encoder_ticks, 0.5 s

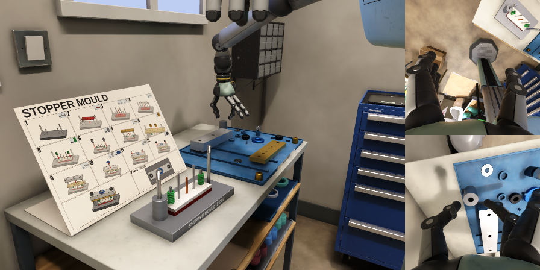R joints 79 60 -122 45 -57 25 -70, 463 -666 84, -5 2 -100, -89 45 5, 44, tips 0 -32 145, 23 102 129, 0 29 147, -23 103 129. L joints 151 50 -125 136 -74 35 -101, 372 239 446, 0 0 -100, 0 -100 0, 126, tips 0 76 145, 23 -74 147, 0 -74 147, -23 -74 147. Torso joints 929. Base. Camera 355 640 418, 15 -94 -31, -99 -15 1
2943,2726,655,2555,1404,2332,1252,44,0,-32,145,23,102,129,0,29,147,-23,103,129,3764,2613,622,3596,1207,2451,904,126,0,76,145,23,-74,147,0,-74,147,-23,-74,147,929,0,0,2048

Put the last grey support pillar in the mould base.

2880,2681,653,2480,1446,2374,1260,44,0,-32,145,23,103,130,0,30,147,-23,103,129,3764,2614,622,3596,1207,2451,905,126,0,76,145,23,-74,147,0,-74,147,-23,-74,147,929,0,0,2048
